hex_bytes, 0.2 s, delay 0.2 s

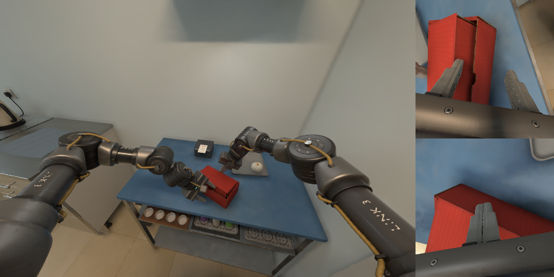R 80 588 525, -36 92 14, 92 38 -13, 0. L 1 570 374, 56 81 17, -60 53 -60, 63. Base. Camera 670, 0 58 82, 100 0 0

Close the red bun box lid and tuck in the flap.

80C7A4829800800800F518257EE81A8008008006B2800800800
